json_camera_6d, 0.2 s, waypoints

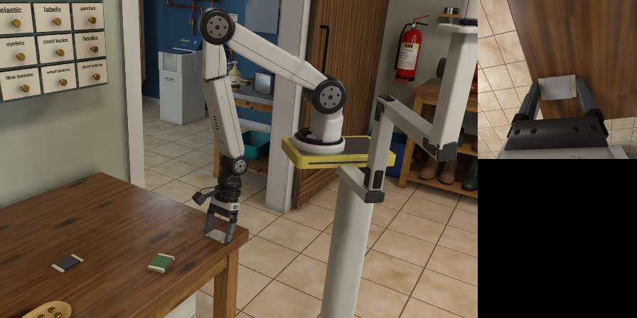R -55 194 1158, -23 97 13, -79 -26 56, 59. Camera 1401, 5 -93 -37
{"arm": {"position": [-0.055, 0.194, 1.158], "rotation": [-0.570, -0.026, -0.822, -0.790, -0.258, 0.556], "gripper": 0.059}}

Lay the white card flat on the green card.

{"arm": {"position": [-0.056, 0.191, 1.156], "rotation": [-0.594, -0.030, -0.804, -0.775, -0.247, 0.582], "gripper": 0.050}}
